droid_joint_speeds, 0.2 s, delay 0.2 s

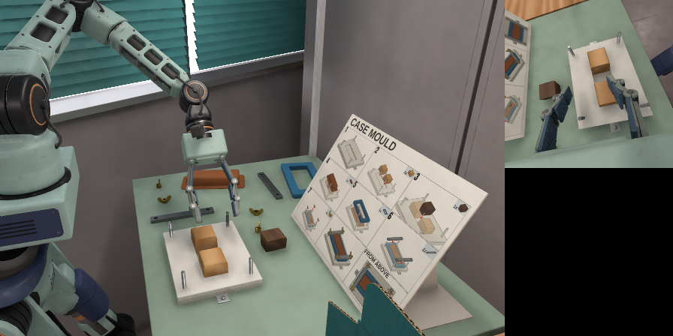R joints -77 64 -62 123 27 40 -88, 386 -8 93, 1 -65 -76, -100 -1 -1, 74. Torso joints 394. Base. Camera 218 -787 568, 28 86 -42, 95 -31 -1

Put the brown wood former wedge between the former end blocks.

[0.53, 0.03, 0.11, -0.53, -0.04, 0.07, -0.20, 0.46, -0.005, 0.000, 0.000, 0.00]
